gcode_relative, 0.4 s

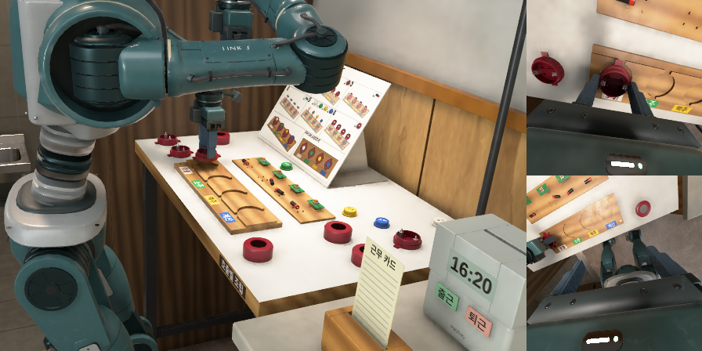R 288 19 330, 0 0 -100, 0 -100 0, 110. L 303 329 61, 0 1 -100, 17 -99 -1, 51. Base. Camera 40 -1090 575, 26 89 -37, 96 -26 7

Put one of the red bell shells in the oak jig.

T2 G91 G1 X-1.2 Y-7.0 Z-5.3 A0.0 B0.0 C0.0 S43.0
